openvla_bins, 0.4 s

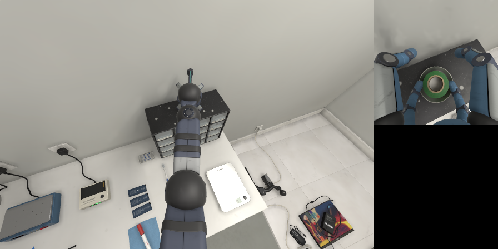R 14 -128 689, 3 -15 99, 69 72 9, 97, tips 0 -61 147, 60 0 146, 2 52 147, -52 -2 147. Base. Head 4 57. Camera 1458, 0 -54 -84

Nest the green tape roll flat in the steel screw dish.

128 122 119 132 128 129 191 128 123 128 134 128 128 127 137 128 119 129 128 128 128 128 128 128
